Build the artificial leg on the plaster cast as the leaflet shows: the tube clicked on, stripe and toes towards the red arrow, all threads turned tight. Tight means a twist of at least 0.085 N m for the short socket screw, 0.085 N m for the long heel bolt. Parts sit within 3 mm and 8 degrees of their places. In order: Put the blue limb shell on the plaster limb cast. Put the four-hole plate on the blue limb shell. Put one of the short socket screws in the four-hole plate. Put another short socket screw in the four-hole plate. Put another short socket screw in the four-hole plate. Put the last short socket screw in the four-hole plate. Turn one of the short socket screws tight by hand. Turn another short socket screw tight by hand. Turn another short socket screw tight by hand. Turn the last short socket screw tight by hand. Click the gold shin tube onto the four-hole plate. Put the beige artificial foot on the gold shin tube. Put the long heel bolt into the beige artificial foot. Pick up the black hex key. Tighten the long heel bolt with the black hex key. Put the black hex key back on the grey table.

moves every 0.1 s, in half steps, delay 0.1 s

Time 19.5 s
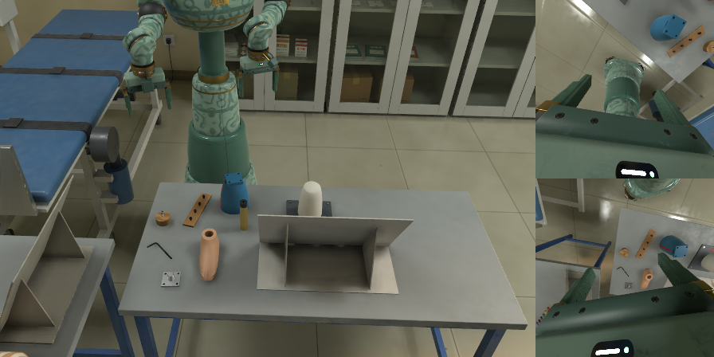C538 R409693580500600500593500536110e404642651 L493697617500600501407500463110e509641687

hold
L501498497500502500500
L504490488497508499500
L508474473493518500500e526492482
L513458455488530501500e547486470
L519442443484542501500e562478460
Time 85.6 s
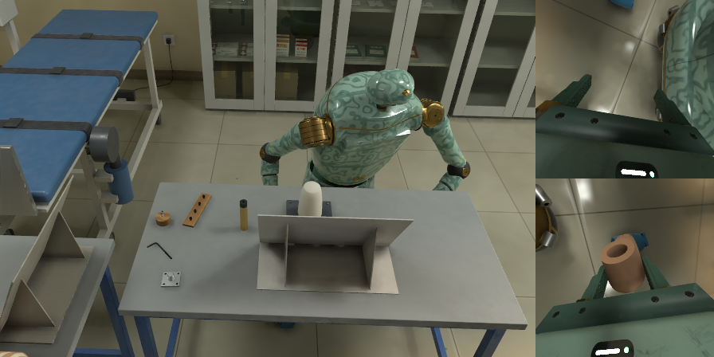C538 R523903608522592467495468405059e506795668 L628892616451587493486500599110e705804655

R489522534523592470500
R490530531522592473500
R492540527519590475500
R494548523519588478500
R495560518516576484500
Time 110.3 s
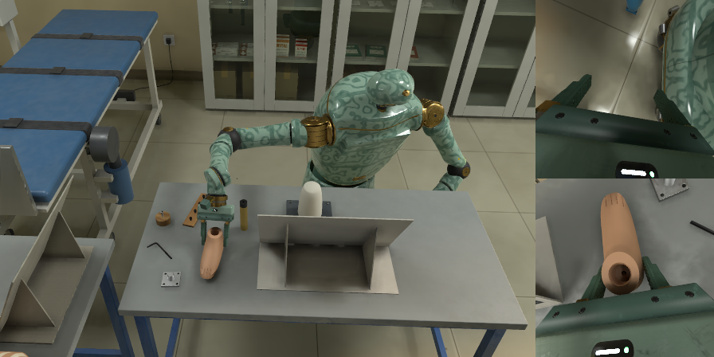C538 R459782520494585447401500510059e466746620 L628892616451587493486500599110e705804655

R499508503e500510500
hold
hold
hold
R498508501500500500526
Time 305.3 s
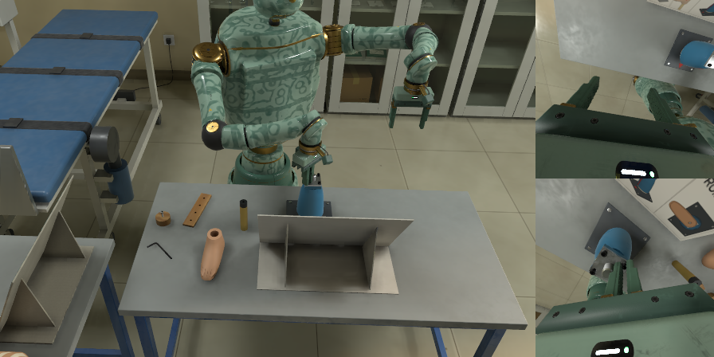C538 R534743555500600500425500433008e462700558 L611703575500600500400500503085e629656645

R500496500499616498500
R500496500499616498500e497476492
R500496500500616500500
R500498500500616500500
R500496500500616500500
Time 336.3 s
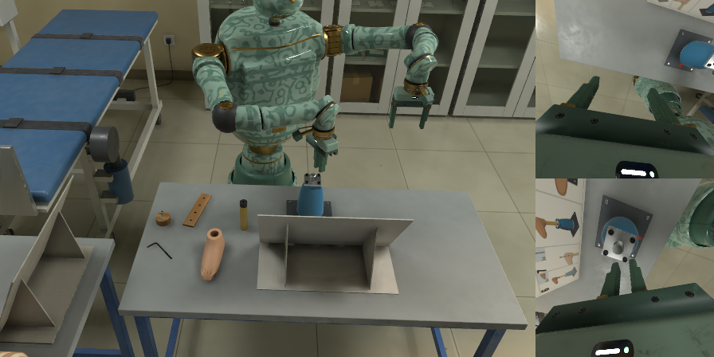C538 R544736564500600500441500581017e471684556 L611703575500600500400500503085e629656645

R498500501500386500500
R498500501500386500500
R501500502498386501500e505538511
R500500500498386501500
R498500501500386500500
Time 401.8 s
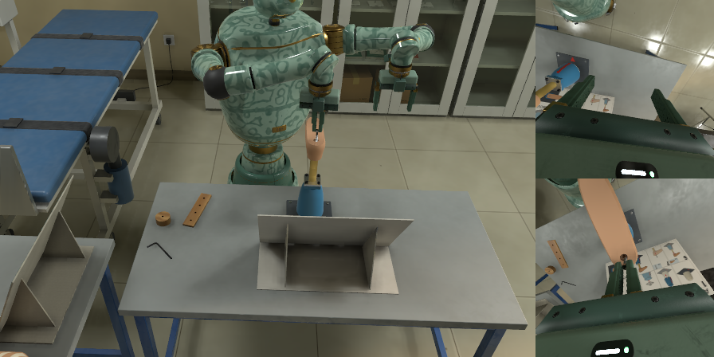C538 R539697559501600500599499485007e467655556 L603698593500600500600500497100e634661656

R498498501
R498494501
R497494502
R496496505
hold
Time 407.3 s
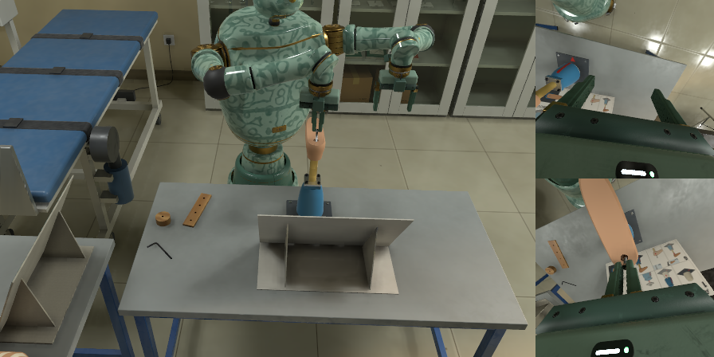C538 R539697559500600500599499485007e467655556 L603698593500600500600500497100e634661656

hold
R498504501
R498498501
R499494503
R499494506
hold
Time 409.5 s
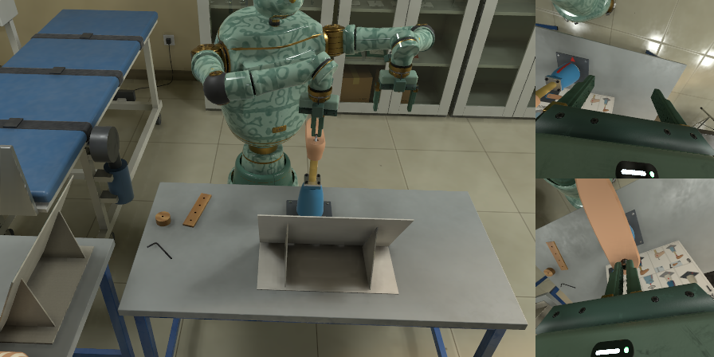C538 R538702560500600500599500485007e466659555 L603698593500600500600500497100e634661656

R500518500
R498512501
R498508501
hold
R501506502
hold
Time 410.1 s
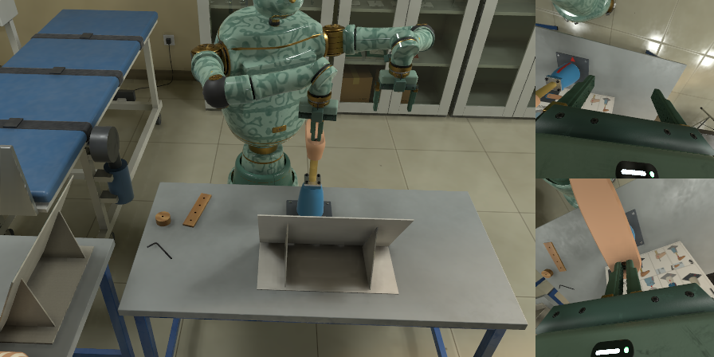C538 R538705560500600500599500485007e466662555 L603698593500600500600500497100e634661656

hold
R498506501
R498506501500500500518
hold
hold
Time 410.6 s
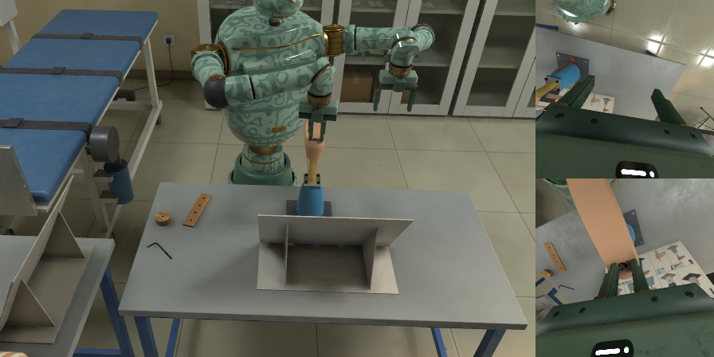C538 R538705560500600500599500485025e466662555 L603698593500600500600500497100e634661656

hold
R499502503
R499496503
R498486501
R498472501
R500462500
R501466502
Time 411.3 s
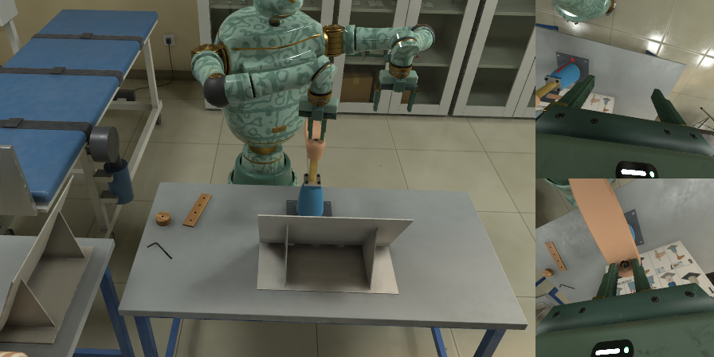C538 R538703560500600500599500485025e466660555 L603698593500600500600500497100e634661656

R501476502e505488504
R498488501e503500501
hold
hold
hold
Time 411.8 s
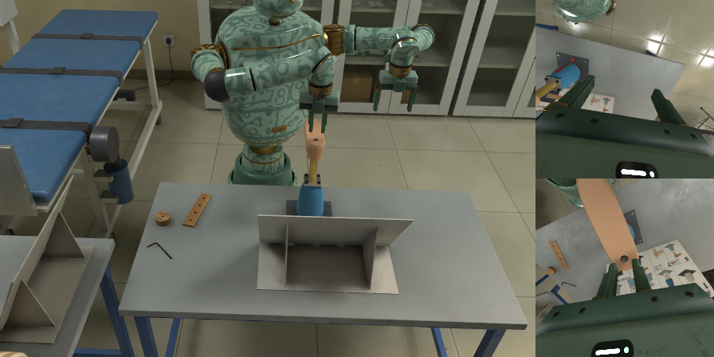C538 R538698560500600500599500485025e467657556 L603698593500600500600500497100e634661656

R501492502e497472507 L499492503
R499478503e491430518 L499478503e497484502
R499458503499500498500e489398530 L499460503e494470502
R498446504e492394534 L498448504e492456503
R499444503e496408534 L497448502e492454503
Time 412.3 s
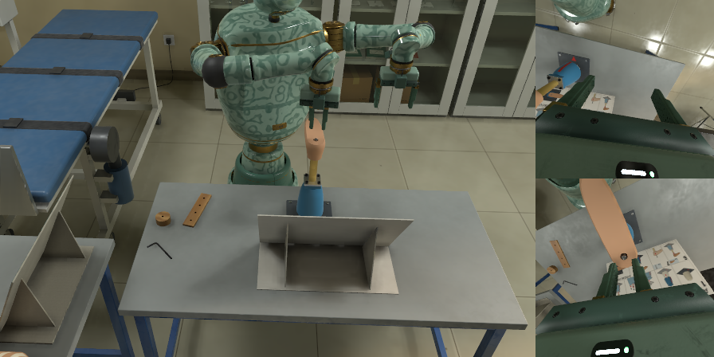C538 R539693560500600500599500485025e465644559 L603693593500600500600500497100e633657656

R502454499e500430524 L500456500e492460503
R501464497e502442521 L501464497e494464502
R501474497e501452516 L502476499e494472502
R500488500e504472509 L500490500
R500500500e499492503
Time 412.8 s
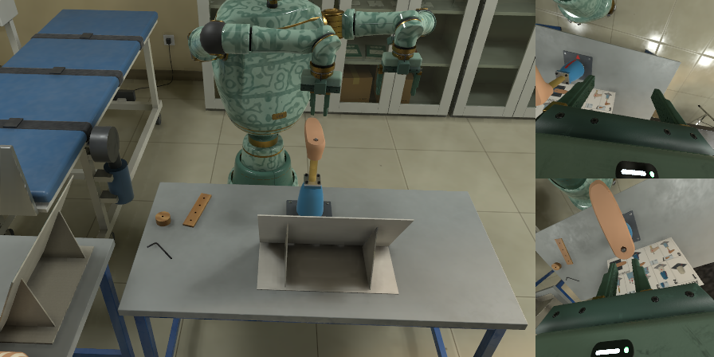C538 R538683560500600500599500485025e465626566 L603683593500600500600500497100e632647657

hold
hold
hold
B500499499
B500499495
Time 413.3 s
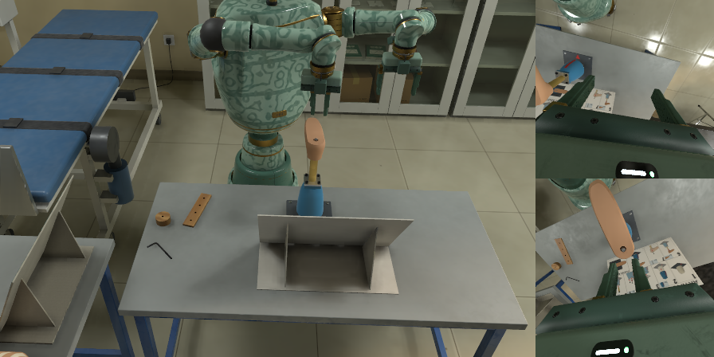C538 R539683559500600500599500485025e466625567 L603683593500600500600500497100e631647657

B501499488
B502499479
B502498470
B502498462
B503497455
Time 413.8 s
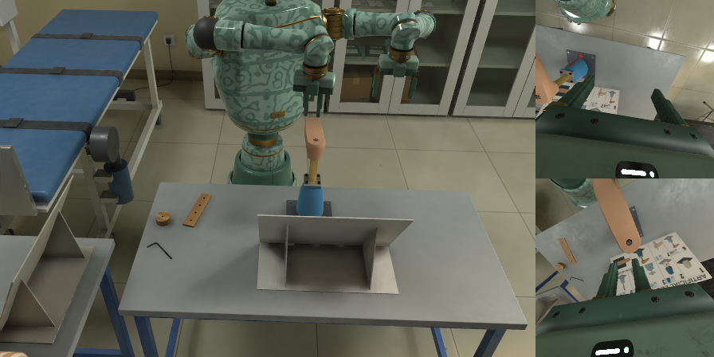C538 R532683556500600500598500479025e459625568 L598683587500600500600500491100e630647648

B504497448
B505496442
B505496436
B505495430
B505495424
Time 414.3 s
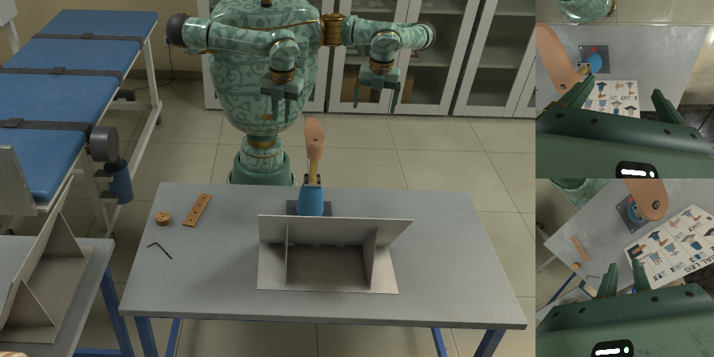C538 R508683549500600500592500461025e439625574 L578683566500600500596500472100e622647621

B506495421
B506495418
B506494416
B506494414
B506494413
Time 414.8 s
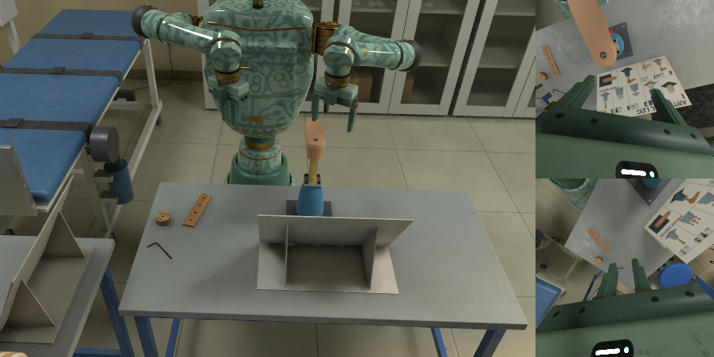C538 R471683548500600500577500436025e411625591 L543683544500600500584500446100e600647584

B506494413
B506494414
B506494416
B506494419
B506495422
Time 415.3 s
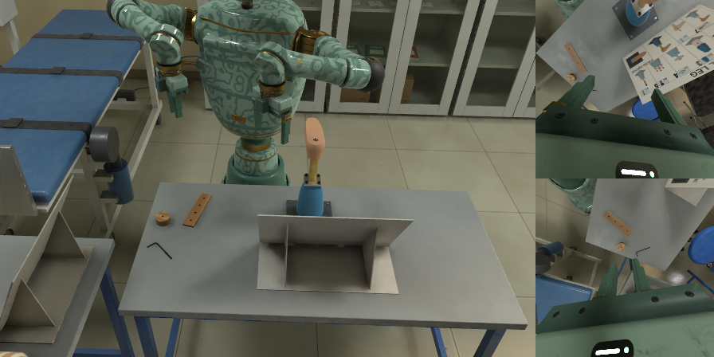C538 R431683558500600500554500416025e389625618 L499683532500600500564500423100e566647552

B505495425
B505496430
B505496436
B504496442
B504496449
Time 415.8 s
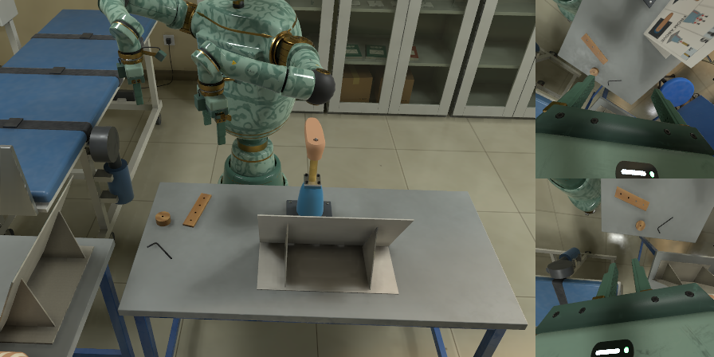C538 R402683576500600500530500405025e376625644 L461683533500600500541500409100e530647535

B503497457
B503498464
B502498472
B502499480
B501499488
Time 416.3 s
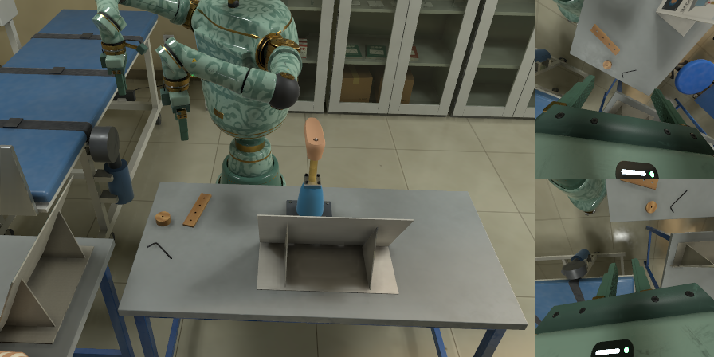C538 R388683589500600500515500401025e373625661 L439683538500600500527500404100e509647530

hold
hold
hold
hold
hold
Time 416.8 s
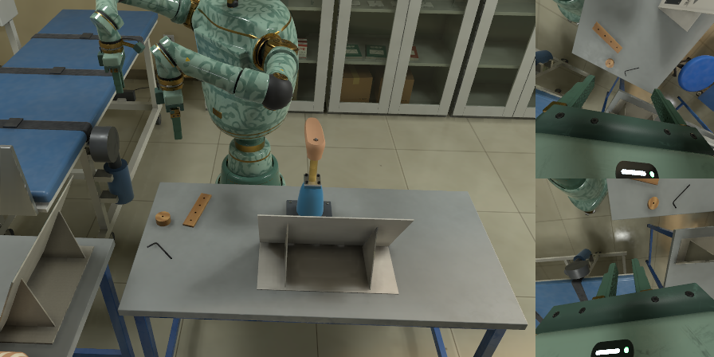C538 R386683591500600500513500401025e372625663 L436683539500600500525500403100e505647529

L498512497500494500460
L495530489500486500460
L487562477500474500460
L481590469500460500460
L477608462501444502500
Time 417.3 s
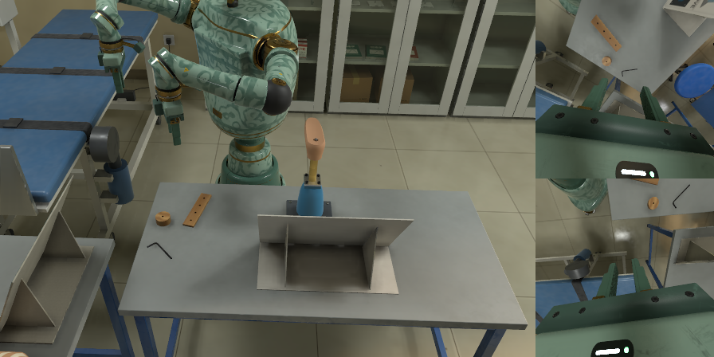C538 R386683591500600500513500401025e372625663 L435692536500600500538500408043e505651529

L477614460499432503500
L479618459498420501500
L479618459498410501500
L479616459498404501500
L479614459499400503500
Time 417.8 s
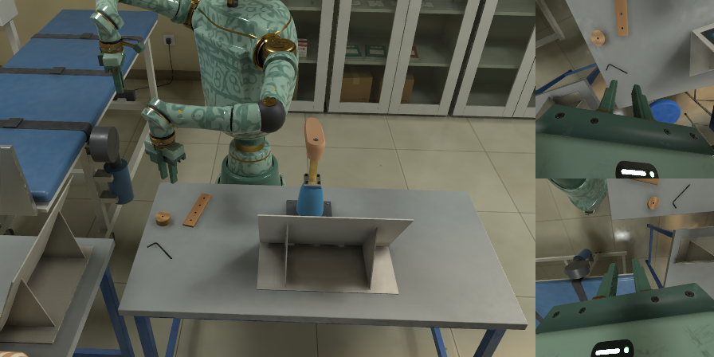C538 R386683591500600500513500401025e372625663 L429722525501600500588499453026e501665529

L481614457499400503500
L484614458498402501500
L487616460498410501500
L492618464497420502500
L498618472497432502500e466550525
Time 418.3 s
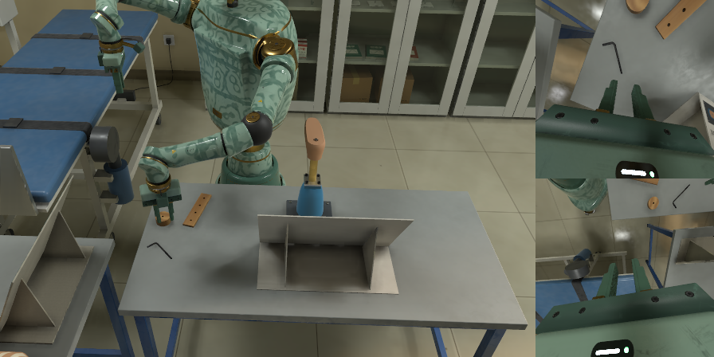C538 R386683591500600500513500401025e373625663 L425753514501600501594499535026e493677532

L502610482498446501500e468548527
L503586491498462501500e472538524
L502556499498476501500e485530517
L500526500e494514509
hold
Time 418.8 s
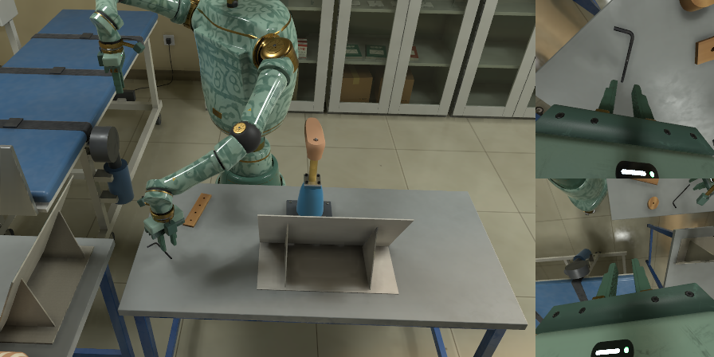C538 R386683591500600500513500401025e373625663 L426775511501600500574499567026e485689538

hold
hold
L497506502
L493516504
L488528508
L488536508499502503500
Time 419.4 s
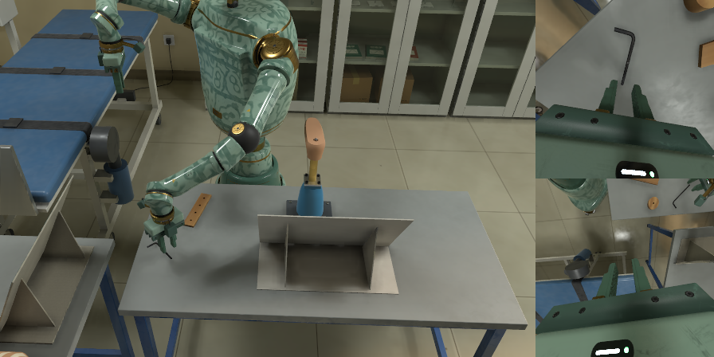C538 R386683591500600500513500401025e372625663 L425777511500600500574500567026e483690540

L492534506
L497528502
L500518500
L500512500
L500506500
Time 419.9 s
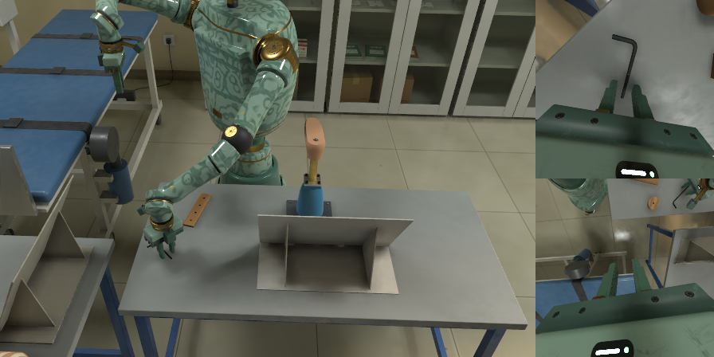C538 R386683591500600500513500401025e372625663 L423785512499600500575500566026e478695544

L500504500
hold
hold
L500500500500500500500
L501498502
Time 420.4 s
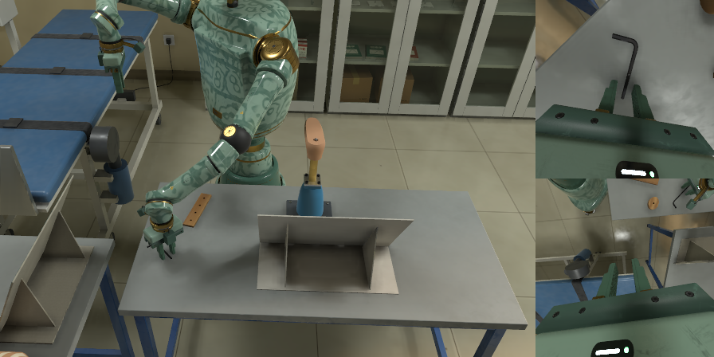C538 R386683591500600500513500401025e372625663 L423786512500600500575500566027e477696545

hold
hold
L500498500
L500498500500500500473
hold
hold
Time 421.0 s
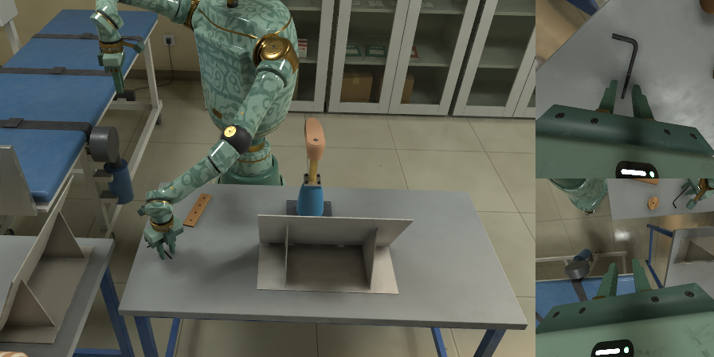C538 R386683591500600500513500401025e372625663 L423785512500600500575500566024e478695545

hold
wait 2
L500490500
L499476503
L497450507
L493426512
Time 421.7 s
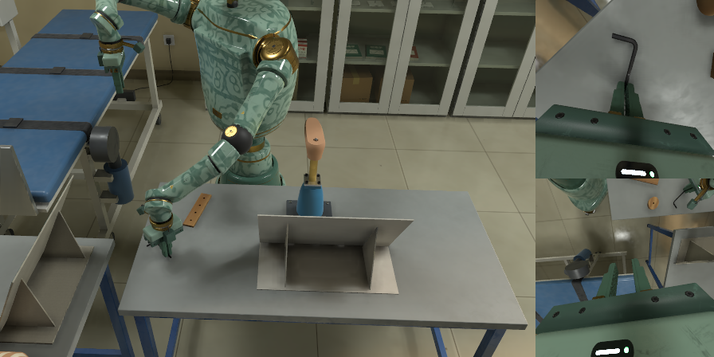C538 R386683591500600500513500401025e372625663 L423783512500600500575500566004e479694543

L488404518
L484392523e520440469
L481386525
L479386526
L480386528
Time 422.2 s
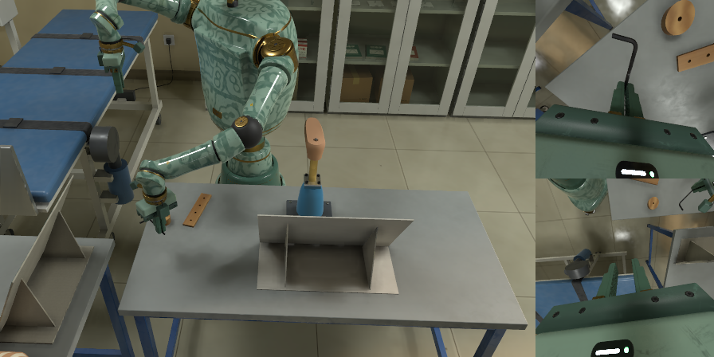C538 R386683591500600500513500401025e372625663 L419759517499600499575501566004e486681535

L480386528
L479386526
L479386526
L479388526
L482396524
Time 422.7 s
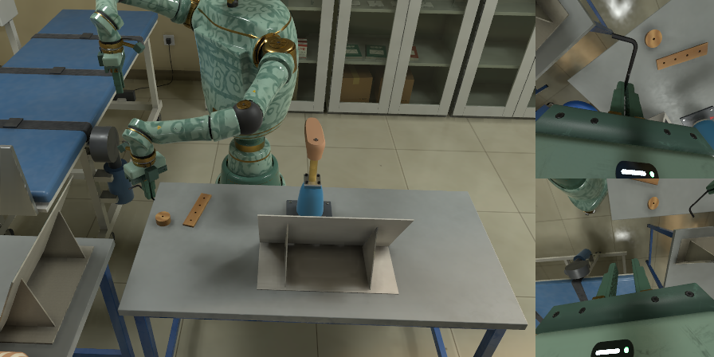C538 R386683591500600500513500401025e372625663 L414730523499600500575501566004e486667532

L486418519e485448503
L490444514
L496472508
hold
hold
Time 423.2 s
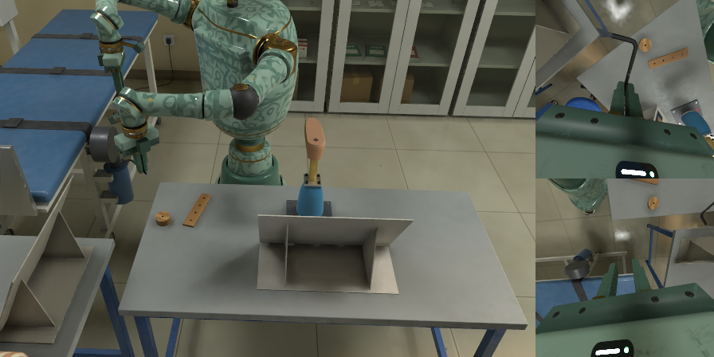C538 R386683591500600500513500401025e373625663 L411712528500600500575500566004e483657533

R501498502 L500496500
R501488502e504484502 L500486500e499496503
R501470502e512464504 L501468502498500501500e500486507
R504452502498500501500e515450504 L502452503e500472510
R504446502e515448504 L502446503e498466511
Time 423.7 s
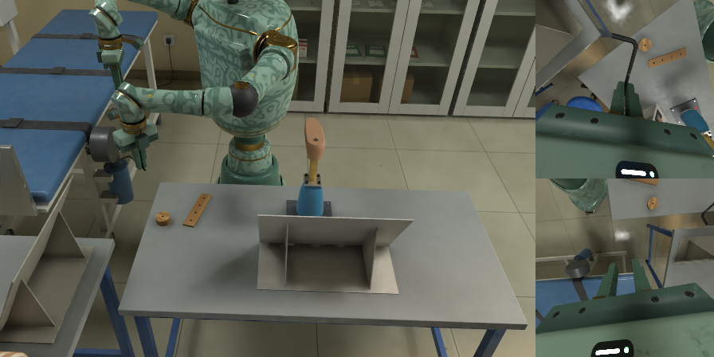C538 R386679591500600500513500401025e374621664 L410708527499600500575501566004e483655533

R501448502e514450503 L501448502e496466512
R498456501e512456499 L500456500e496468512
R500468500e506466498 L499472498e496474512
R500486500e503484498 Le496490508
hold
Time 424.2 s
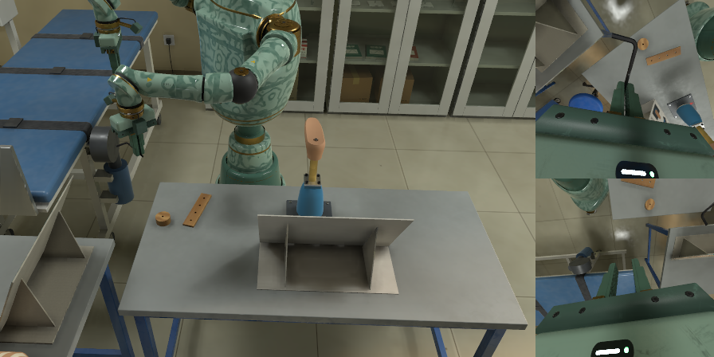C538 R386667591500600500513500401025e377609664 L411697527500600500575500566004e482647536

hold
R499496498500500500500
hold
hold
B500501504
